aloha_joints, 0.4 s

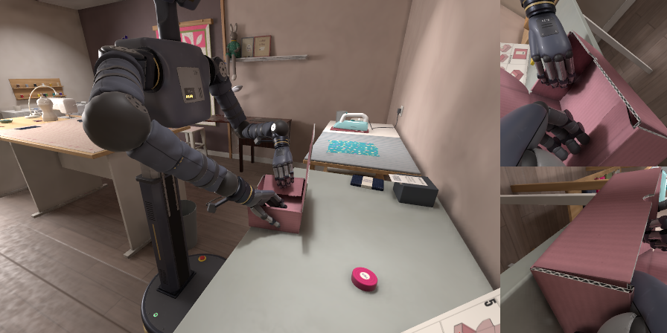R joints 72 45 -126 109 -22 -26 34, 477 -124 888, 72 -4 -69, -6 99 -13, 4, tips 13 42 122, 21 61 124, 4 61 124, -12 60 121, -28 61 109. L joints 10 30 -29 113 52 -66 -53, 434 102 922, 27 -1 -96, -12 99 -4, 47, tips 15 -17 124, 21 -80 125, 4 -77 125, -13 -77 122, -27 -78 109. Torso joints 834. Base. Camera 637 -700 1316, -37 85 -37, 92 39 -1
[0.167, 0.531, -0.513, 1.968, 0.903, -1.160, -0.927, 0.49, 0.015, -0.017, 0.124, 0.021, -0.080, 0.125, 0.004, -0.077, 0.125, -0.013, -0.077, 0.122, -0.027, -0.078, 0.109, 1.262, 0.782, -2.196, 1.897, -0.382, -0.460, 0.588, 0.04, 0.013, 0.042, 0.122, 0.021, 0.061, 0.124, 0.004, 0.061, 0.124, -0.012, 0.060, 0.121, -0.028, 0.061, 0.109, 0.834, 0.000, 0.000, 0.000]

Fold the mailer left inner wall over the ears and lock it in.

[0.065, 0.540, -0.558, 1.996, 0.611, -0.969, -0.992, 0.44, 0.015, -0.023, 0.124, 0.021, -0.081, 0.125, 0.004, -0.078, 0.125, -0.013, -0.069, 0.122, -0.027, -0.070, 0.109, 1.231, 0.788, -2.175, 1.874, -0.424, -0.438, 0.600, 0.00, 0.020, 0.077, 0.102, 0.020, 0.043, 0.117, 0.004, 0.054, 0.120, -0.012, 0.058, 0.120, -0.028, 0.062, 0.109, 0.834, 0.000, 0.000, 0.000]
